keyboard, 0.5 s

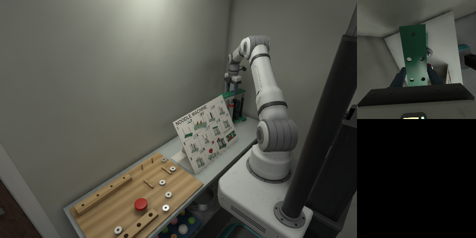R 332 583 1263, 0 100 0, 50 -1 -86, 55. Base. Camera 810, -2 53 85, 100 4 0

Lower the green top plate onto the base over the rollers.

> d10 f2 s20 x10
